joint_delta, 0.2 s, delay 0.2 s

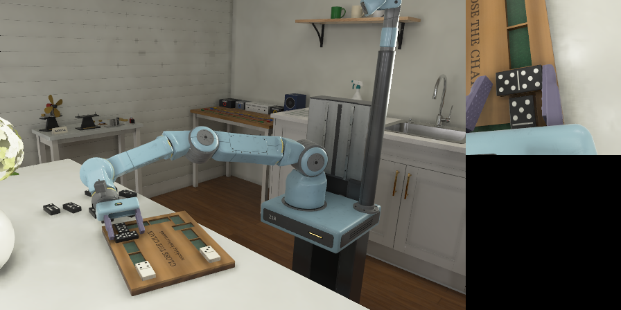R joints 29 76 44 35 -11 88 61, 789 -76 34, 25 79 -56, 96 -30 0, 64. Torso joints 517. Base. Camera 1201 719 488, -69 -67 -27, -70 72 3

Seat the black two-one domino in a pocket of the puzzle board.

R507481500515506497510505
